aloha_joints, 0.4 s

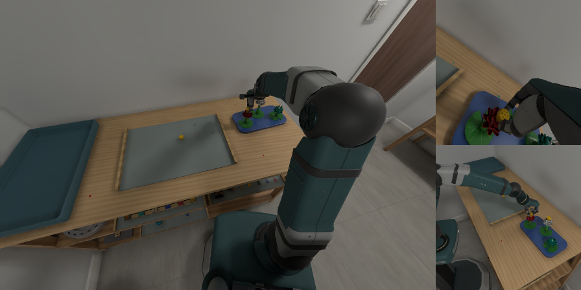R joints -6 18 100 25 0, 640 81 125, 0 0 -100, 99 11 0, 7, tips 11 32 125, 15 63 126, 7 44 71. Torso joints 492. Camera 14 180 616, 60 6 -80, 10 -99 0
[-0.113, 0.318, 1.738, 0.443, -0.001, 0.07, 0.011, 0.032, 0.125, 0.015, 0.063, 0.126, 0.007, 0.044, 0.071, 0.492]

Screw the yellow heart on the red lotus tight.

[-0.111, 0.318, 1.740, 0.440, 0.000, 0.14, 0.006, 0.028, 0.125, 0.024, 0.066, 0.126, 0.007, 0.044, 0.071, 0.492]
